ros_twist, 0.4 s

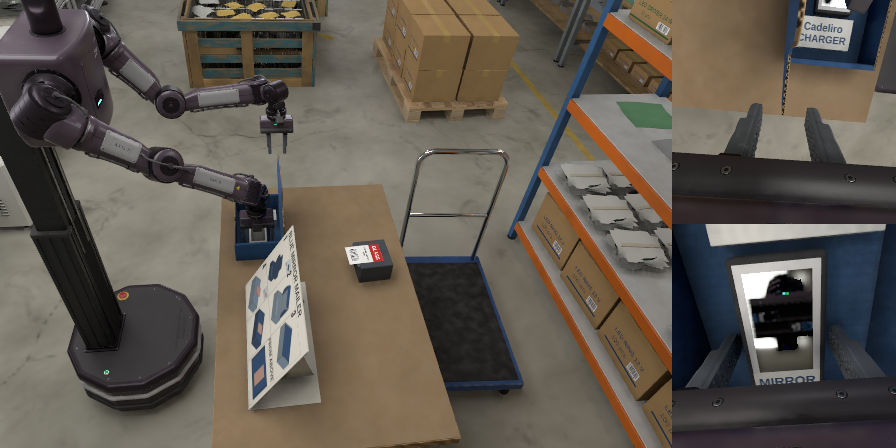R 533 -41 18, 0 0 -100, 100 2 0, 84. L 613 172 242, 0 -16 -99, -100 -2 0, 40. Base. Camera 565 -1280 1288, 14 71 -69, 99 -13 6

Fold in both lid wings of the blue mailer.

right_twist: {linear: {x: -0.004, y: -0.006, z: 0.151}, angular: {x: 0.01, y: 0.00, z: 0.00}}
right_gripper: {position: 0.084}
left_twist: {linear: {x: -0.001, y: 0.000, z: 0.000}, angular: {x: 0.00, y: 0.00, z: 0.00}}
left_gripper: {position: 0.040}
cmd_vel: {linear: {x: 0.000, y: 0.000}, angular: {z: 0.000}}
